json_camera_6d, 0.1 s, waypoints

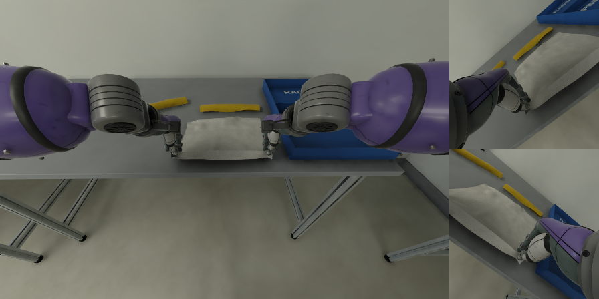R 125 -4 457, 0 70 71, -10 -71 70, 0, tips 15 38 126, 22 51 126, 4 49 126, -12 47 122. L -137 -1 455, 0 70 71, -10 71 -70, 0, tips 15 -39 125, 22 -52 126, 4 -50 126, -12 -47 122. Base. Head 0 46. Camera 1242, 0 -70 -72
{"right": {"position": [0.125, -0.004, 0.457], "rotation": [-0.995, 0.069, -0.073, -0.101, -0.710, 0.697], "gripper": 0.000, "thumb": [0.015, 0.038, 0.126], "index": [0.022, 0.051, 0.126], "middle": [0.004, 0.049, 0.126], "ring": [-0.012, 0.047, 0.122]}, "left": {"position": [-0.137, -0.001, 0.455], "rotation": [0.995, 0.074, -0.070, -0.102, 0.706, -0.700], "gripper": 0.000, "thumb": [0.015, -0.039, 0.125], "index": [0.022, -0.052, 0.126], "middle": [0.004, -0.050, 0.126], "ring": [-0.012, -0.047, 0.122]}, "base": [0.000, 0.000, 0.000], "head": [0.000, 0.800]}

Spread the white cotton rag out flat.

{"right": {"position": [0.125, 0.014, 0.454], "rotation": [-0.995, 0.071, -0.073, -0.102, -0.706, 0.701], "gripper": 0.000, "thumb": [0.015, 0.051, 0.121], "index": [0.021, 0.043, 0.123], "middle": [0.005, 0.045, 0.124], "ring": [-0.012, 0.048, 0.122]}, "left": {"position": [-0.137, 0.016, 0.452], "rotation": [0.995, 0.076, -0.069, -0.103, 0.701, -0.706], "gripper": 0.000, "thumb": [0.016, -0.052, 0.121], "index": [0.020, -0.043, 0.123], "middle": [0.004, -0.048, 0.124], "ring": [-0.012, -0.048, 0.122]}, "base": [0.000, 0.001, 0.000], "head": [0.000, 0.798]}
